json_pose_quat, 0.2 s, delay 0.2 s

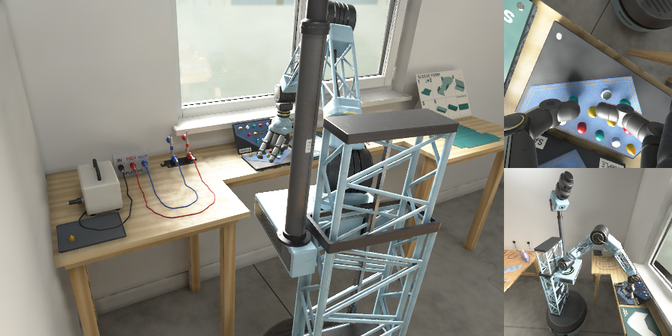R 700 -71 32, -3 4 -100, -61 79 5, 20, tips 0 -23 158, 30 122 160, 0 20 160, -30 124 157. Base. Camera -785 579 773, 84 -29 -46, -31 -95 3
{"arm": {"position": [0.700, -0.071, 0.032], "rotation": [0.005, 0.320, -0.947, -0.025], "gripper": 0.020, "thumb": [0.000, -0.023, 0.158], "index": [0.030, 0.122, 0.160], "middle": [0.000, 0.020, 0.160], "ring": [-0.030, 0.124, 0.157]}, "base": [0.000, 0.000, 0.000]}

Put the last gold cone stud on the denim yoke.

{"arm": {"position": [0.699, -0.070, 0.039], "rotation": [0.007, 0.320, -0.947, -0.031], "index": [0.030, 0.126, 0.155], "ring": [-0.030, 0.125, 0.157]}}
